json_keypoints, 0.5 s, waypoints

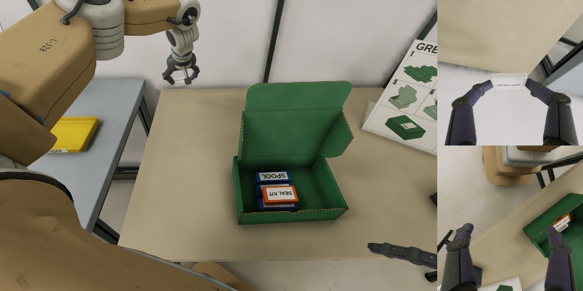R 297 -204 953, 10 25 -96, 6 97 25, 126, tips 0 -75 146, 0 74 147. L 578 513 919, 30 40 -87, -80 60 0, 54, tips 0 34 146, 0 -37 146. Base. Head 32 50. Camera 89 42 1340, 54 34 -77, 54 -84 0
{"right": {"points": [284.9, -234.2, 1068.8, 292.9, -275.0, 934.6, 301.5, -134.0, 971.7], "thumb": [0.0, -74.6, 146.2], "index": [0.0, 73.9, 147.1]}, "left": {"points": [542.0, 465.0, 1023.4, 547.9, 535.1, 919.4, 607.2, 491.0, 919.3], "thumb": [0.0, 33.6, 145.7], "index": [0.0, -36.9, 146.3]}, "base": [0.0, 0.0, 0.000], "head": [0.565, 0.872]}

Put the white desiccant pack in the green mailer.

{"right": {"points": [284.6, -234.6, 1068.7, 292.6, -275.3, 934.5, 301.2, -134.3, 971.7], "index": [0.0, 74.0, 147.0]}, "left": {"points": [542.0, 464.6, 1023.8, 553.7, 530.4, 919.8, 601.2, 495.1, 919.7], "thumb": [0.0, 15.8, 141.0], "index": [0.0, -8.1, 139.3]}, "base": [0.7, -67.2, 0.124]}
